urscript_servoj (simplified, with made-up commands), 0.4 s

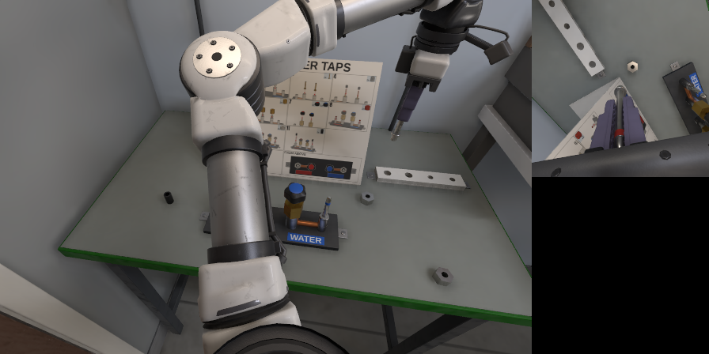R joints -25 116 79 83 65 103 44, 729 -191 238, 0 0 -100, -96 30 0, 9. Torso joints 572. Base. Head 8 46. Camera 250 12 515, 69 10 -72, 15 -99 0
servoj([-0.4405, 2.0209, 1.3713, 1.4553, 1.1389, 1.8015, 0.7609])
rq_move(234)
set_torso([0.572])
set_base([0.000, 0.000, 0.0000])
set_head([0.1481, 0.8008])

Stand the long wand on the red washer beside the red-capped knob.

servoj([-0.7465, 1.9964, 1.2498, 1.6989, 1.0987, 1.8064, 0.7843])
rq_move(255)
set_base([0.000, 0.000, 0.0002])
